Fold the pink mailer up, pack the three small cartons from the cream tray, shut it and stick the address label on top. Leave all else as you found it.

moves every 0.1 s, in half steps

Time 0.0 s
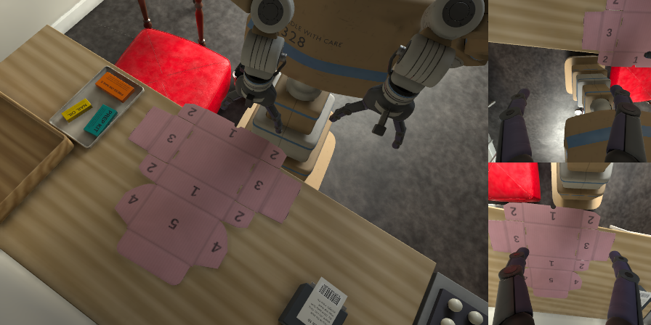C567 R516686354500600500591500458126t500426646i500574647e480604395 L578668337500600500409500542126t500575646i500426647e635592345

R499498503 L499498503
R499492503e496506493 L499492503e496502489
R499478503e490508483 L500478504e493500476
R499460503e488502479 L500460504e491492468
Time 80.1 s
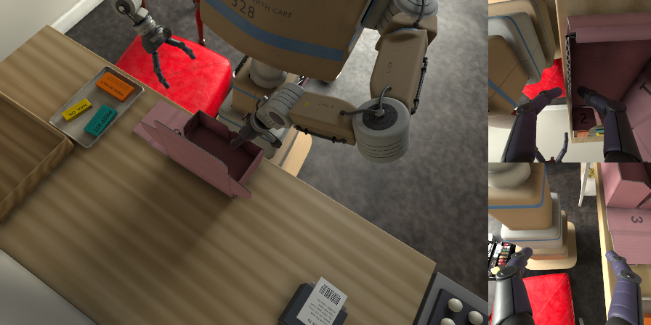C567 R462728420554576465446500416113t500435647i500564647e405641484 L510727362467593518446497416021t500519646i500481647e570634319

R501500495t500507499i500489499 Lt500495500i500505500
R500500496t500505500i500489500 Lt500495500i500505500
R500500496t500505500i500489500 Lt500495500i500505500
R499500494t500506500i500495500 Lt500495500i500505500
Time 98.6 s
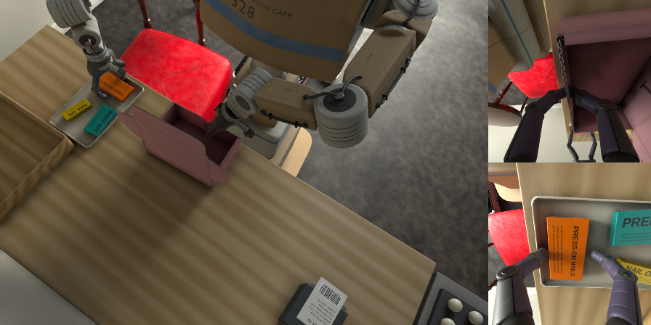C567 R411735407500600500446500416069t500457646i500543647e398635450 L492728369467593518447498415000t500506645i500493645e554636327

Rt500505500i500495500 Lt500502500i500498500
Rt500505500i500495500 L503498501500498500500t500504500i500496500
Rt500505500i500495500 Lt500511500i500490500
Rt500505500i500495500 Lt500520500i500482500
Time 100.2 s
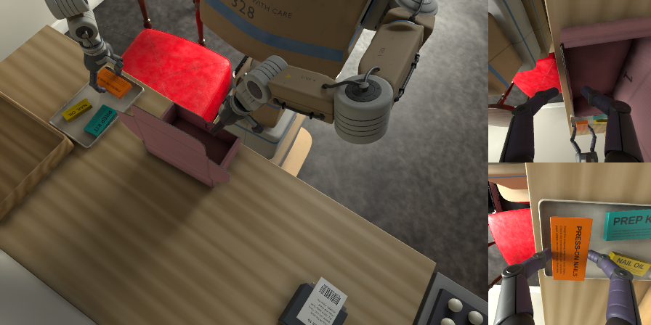C567 R411727407500600500447500415053t500465646i500535646e398632452 L497715366466593516443493418035t500526646i500475646e559626325

R518426487500486500500 L516476488479524512500
R530452476501476502500 L516480488477528513500
R540472466503468501500 L518482487476528514500
R544482461502464499500 L518482487476528514500
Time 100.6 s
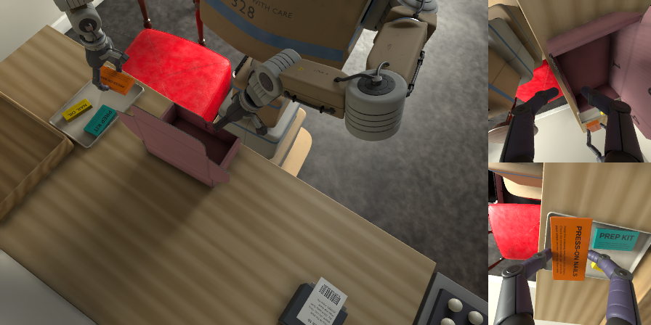C567 R417718401500600500463500407053t500465646i500535646e399627447 L500712363459591507430474433035t500526646i500475646e562621324

R547484462500464500500e511482443 L516482488476528514500
R548486463500464500500 L517482490477528513500
R547484462500462500500 L517482490477526513500
R548484459499462498500 L518482487476526514500
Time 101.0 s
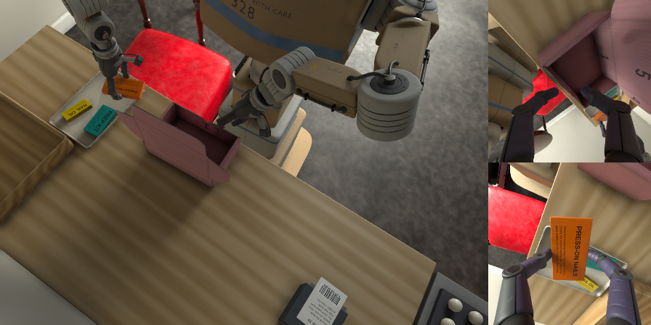C567 R426715393500600500488500401053t500465646i500535646e402624436 L503708360451587502422458453035t500526646i500475646e566618323

R547484462499462498500 L518482487476528514500
R547484462499462498500 L518482487476528514500
R547484462500464500500 L516482488476528514500
R547484462500462500500 L516482488476528514500
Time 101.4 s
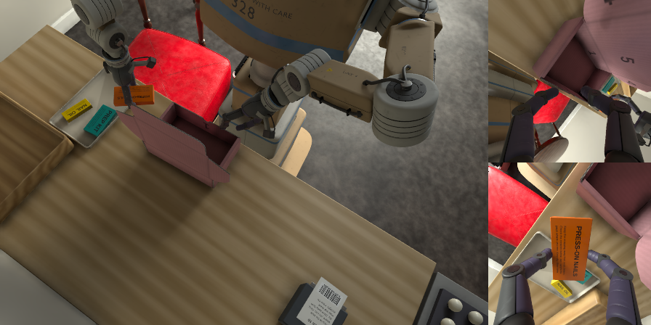C567 R435713385500600500515500401053t500465646i500535646e406621425 L506705357443582497420444478035t500526646i500475646e572618320

R547484462500462500500 L518484487476528514500e548508484
R547486462498464501500 L518484487477528513500e555516483
R549488461498464501500 L518482487476528514500e565526481
R549492465500462500500 L516482488477528516500e575536482
